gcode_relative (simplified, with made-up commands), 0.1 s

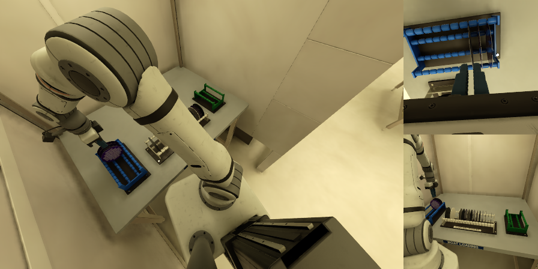R 435 365 171, 0 -1 -100, 96 29 0, 8. Camera -14 118 682, 48 -25 -84, -46 -89 0

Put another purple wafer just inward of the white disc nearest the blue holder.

G91 G1 X0.1 Y0.6 Z-11.3 A0.0 B0.0 C0.4 S9.0
